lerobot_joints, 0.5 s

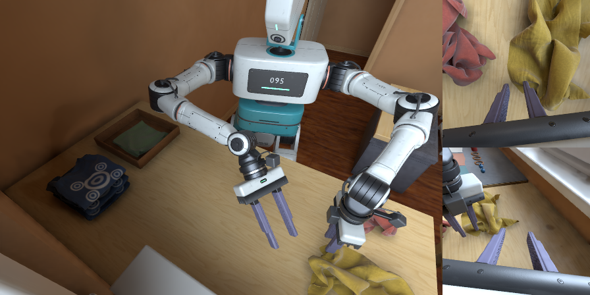R joints 97 24 -96 89 -114 41 -141, 640 47 127, 60 51 -62, 64 -76 0, 50. L joints 103 25 -112 65 -74 81 -58, 584 201 29, 0 3 -100, 100 -9 0, 31. Torso joints 207. Base. Camera 906 -62 690, -69 -13 -71, -18 98 0
{"right_j1.pos": 96.7, "right_j2.pos": 23.6, "right_j3.pos": -96.4, "right_j4.pos": 89.1, "right_j5.pos": -113.6, "right_j6.pos": 41.4, "right_j7.pos": -140.6, "right_grip.pos": 39, "left_j1.pos": 103.3, "left_j2.pos": 24.8, "left_j3.pos": -112.2, "left_j4.pos": 65.1, "left_j5.pos": -73.6, "left_j6.pos": 81.4, "left_j7.pos": -58.3, "left_grip.pos": 24, "t1.pos": 207.4, "forward.pos": 0.0, "left.pos": 0.0, "turn_left.pos": 0.0}

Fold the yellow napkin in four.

{"right_j1.pos": 96.7, "right_j2.pos": 23.5, "right_j3.pos": -96.4, "right_j4.pos": 88.9, "right_j5.pos": -113.5, "right_j6.pos": 41.3, "right_j7.pos": -140.7, "right_grip.pos": 39, "left_j1.pos": 101.4, "left_j2.pos": 25.0, "left_j3.pos": -112.5, "left_j4.pos": 64.9, "left_j5.pos": -74.2, "left_j6.pos": 79.7, "left_j7.pos": -58.2, "left_grip.pos": 24, "t1.pos": 207.5, "forward.pos": 0.0, "left.pos": 0.0, "turn_left.pos": 0.0}
